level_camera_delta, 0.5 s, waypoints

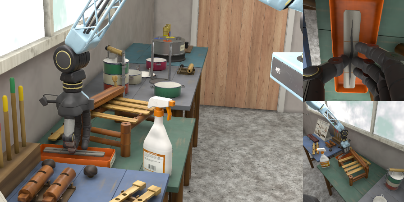R -227 592 1375, 0 100 0, 12 0 99, 3, tips 0 -20 175, 30 11 178, 0 6 174, -30 11 179. Camera 654, 1 31 95, 100 -3 0

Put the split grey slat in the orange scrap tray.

R500531500500500500497t500517493i500489495m500500500r500488495
